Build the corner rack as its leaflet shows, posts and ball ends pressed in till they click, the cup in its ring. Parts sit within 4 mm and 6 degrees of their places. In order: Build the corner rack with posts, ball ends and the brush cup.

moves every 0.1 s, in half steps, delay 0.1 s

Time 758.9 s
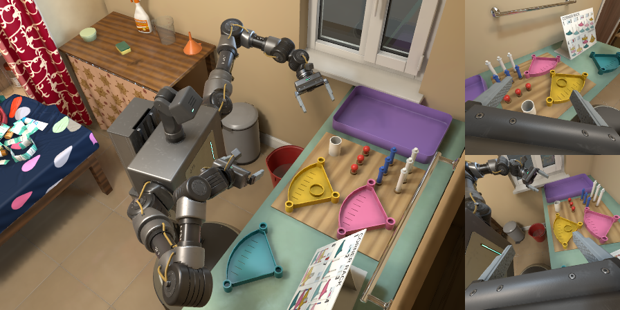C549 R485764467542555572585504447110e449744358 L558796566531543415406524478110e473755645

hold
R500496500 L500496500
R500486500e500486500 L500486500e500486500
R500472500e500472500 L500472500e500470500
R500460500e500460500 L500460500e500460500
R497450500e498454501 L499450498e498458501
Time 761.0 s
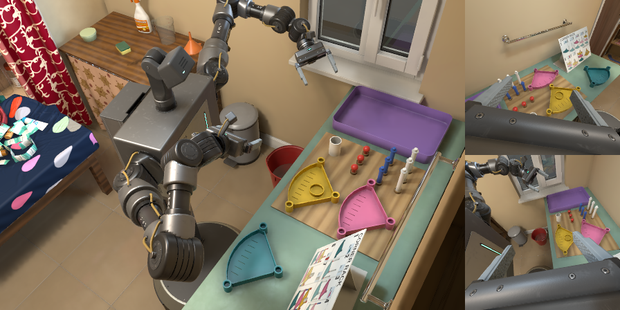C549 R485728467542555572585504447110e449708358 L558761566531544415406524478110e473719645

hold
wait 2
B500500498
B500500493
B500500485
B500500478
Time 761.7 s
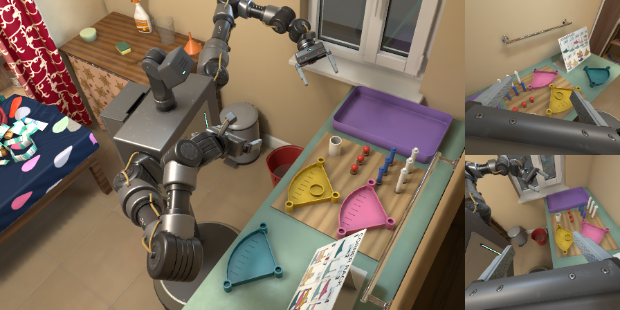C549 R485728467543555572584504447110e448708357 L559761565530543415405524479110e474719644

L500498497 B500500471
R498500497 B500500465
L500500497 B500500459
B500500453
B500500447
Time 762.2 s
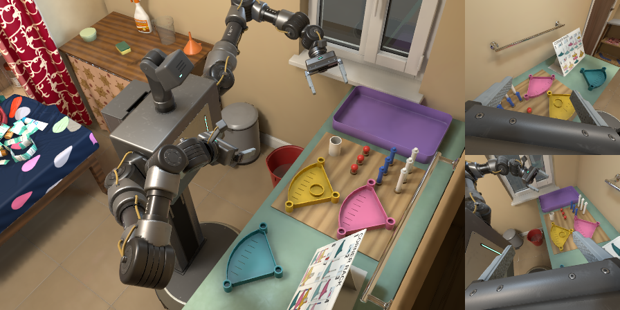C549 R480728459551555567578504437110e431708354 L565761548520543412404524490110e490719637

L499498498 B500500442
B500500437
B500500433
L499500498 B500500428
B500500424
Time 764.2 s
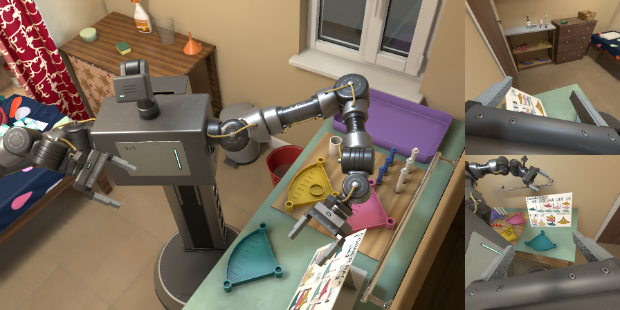C549 R403728423582555482476505403110e288708424 L520761384429544445450524583110e569719489

B500500441
R500500500 B500500447
L501500502 B500500452
B500500459
R503500500 B500500465
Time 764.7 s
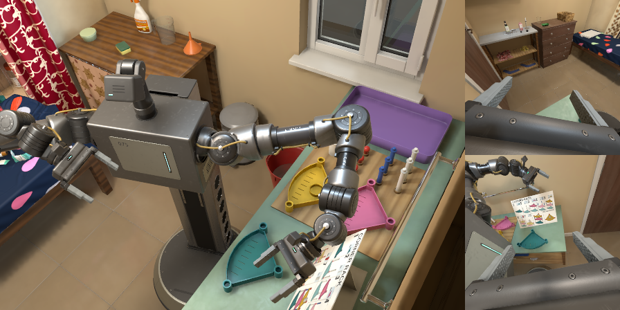C549 R387728427576555466456505410110e274708452 L493761364419544461468524592110e563719457

B500500472
L503500500 B500500479
B500500485
L503498500 B500500492
L501498502 B498500500
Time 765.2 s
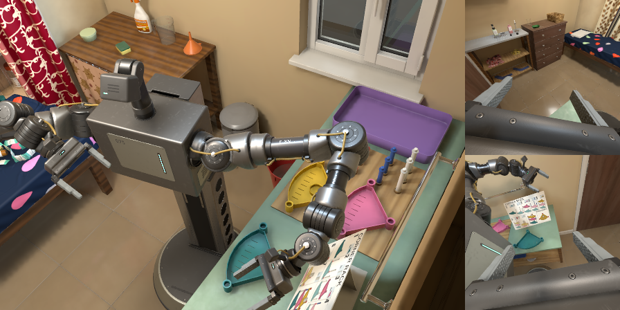C549 R380728430572555458448505415110e270708466 L479761357416544469478524594110e558719442

B490500511
B479499524
R507498507 L506498508 B468499537
L511496512 B459498547
B450497556
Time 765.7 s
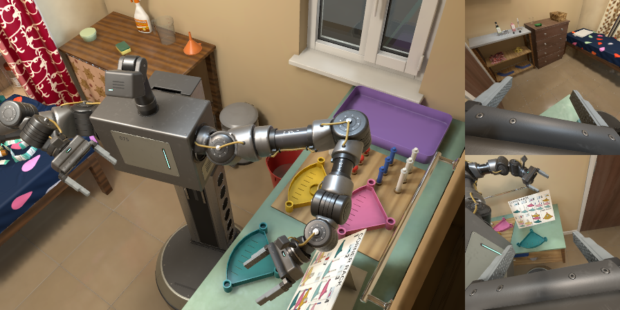C549 R387729435575555463453505412110e276708465 L490761368418544464472524593110e564719459

B444497563
B438496568
L498498504 B435496574
B434495575
B432495576
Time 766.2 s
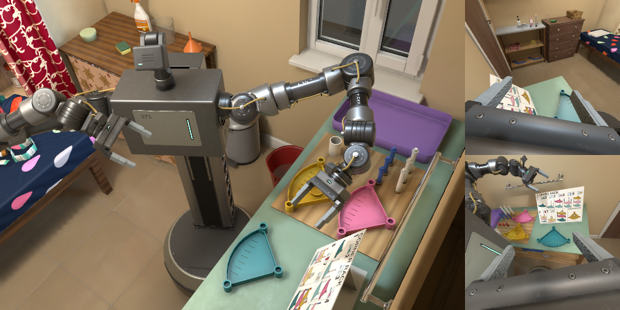C549 R413728461582555482475505403110e297708462 L530761421429544445450524583110e578719526

B434495573
R497500500 B438496569
B444496562
B452497553
B461498543
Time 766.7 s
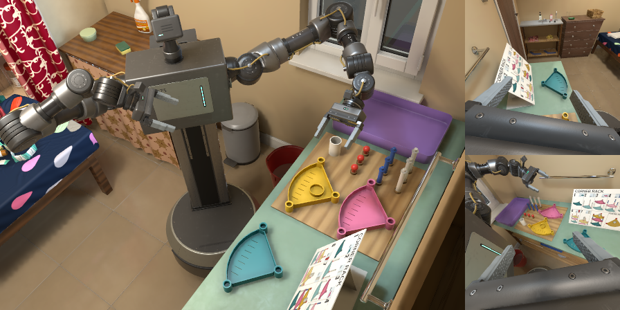C549 R433728496583555504502504400110e322708465 L556761489446543428430524567110e575719602

B470498532
R497502492 L499502491 B480499521
R498500494 L497500492 B491499509
R497500492
hold
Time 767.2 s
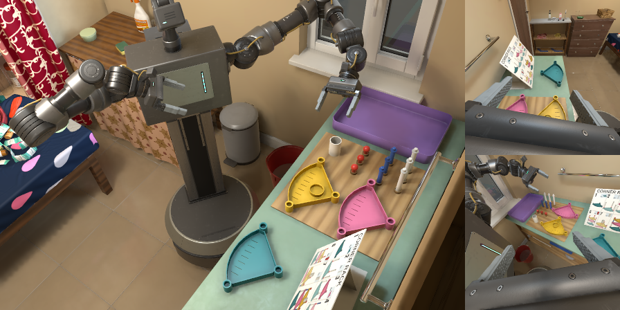C549 R438728512583555513513504401110e330708469 L561760517454543422423525559110e568719632

hold
L501500502
hold
hold
hold
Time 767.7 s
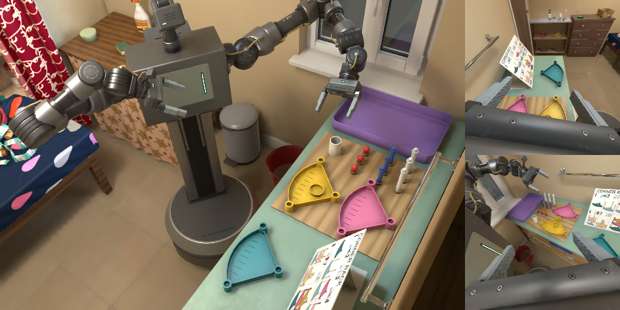C549 R438728510583555513513504401110e330708469 L561761516454543423423524559110e568719632

hold
R494500492500502500500 L518510495502494499460 B500500500
R488500486 L539520493503488500460
R480502475500504500500 L557532487506480501460
R476504466500506500500 L565536481507472500460
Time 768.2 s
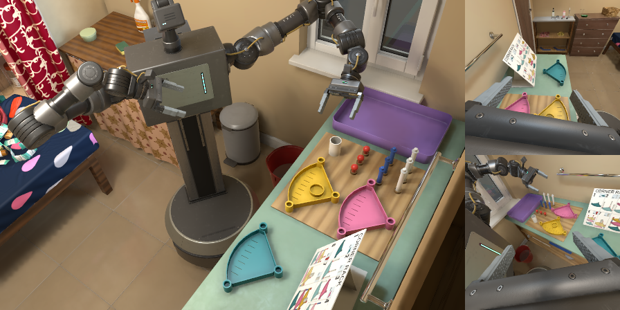C549 R436728508583555512512504401110e327710469 L566764515458545421420523555098e569720630

R473504458499508498500 L567540480512464499460
R470504457499508498500 L565540484512462499464
R467504457498508501500 L562538488510460500500
R469504458498508501500 L561536489511460502500
R470502457499508498500 L556534490511462502500
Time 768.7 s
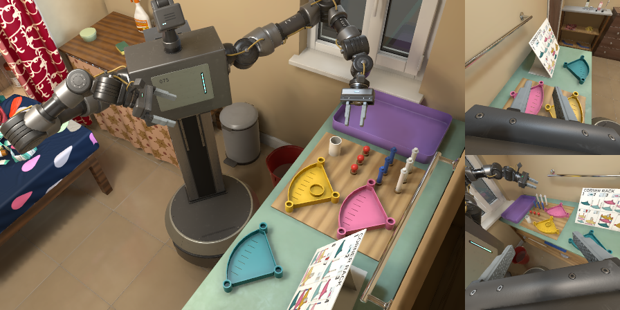C549 R430729498584555507506504400110e318715472 L581773511481551416407519532040e570722628

R470504457499508498500 L555534488509462503500
R469504456500508500500 L551532489509460503500
R469504456498508501500 L550532492511460505500
R470504457498508501500 L549532493511460505500
R470504457499508498500 L551532493509462506500
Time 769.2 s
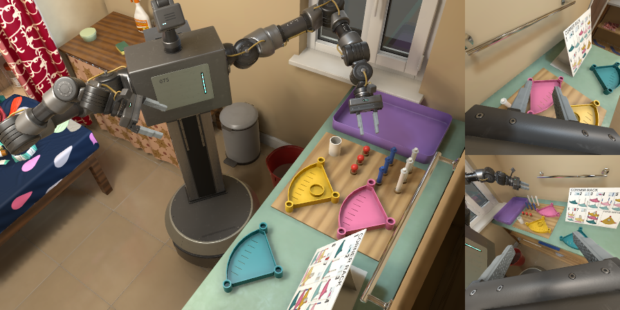C549 R422730487584554501499503400110e309721476 L595782508508559419401514501040e573725623

R470504457499508498500 L549534493509462506500
R470504457500508500500 L547534494509462506500
R470502457498508501500 L544534494507460507500
R469504456498508501500 L545536495507460507500
R470504457499508498500 L545536495507462507500
